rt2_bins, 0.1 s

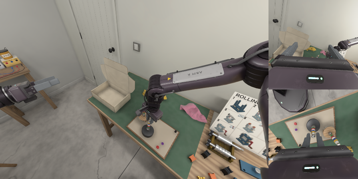R 457 -102 987, 0 0 -100, 81 59 0, 21. L 490 329 1270, 69 -72 -7, -65 -66 37, 110. Base. Camera 138 0 1539, 73 -2 -68, -3 -100 0

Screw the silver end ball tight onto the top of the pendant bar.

0 128 128 128 128 128 128 232 128 128 128 128 128 128 0 128 128 128
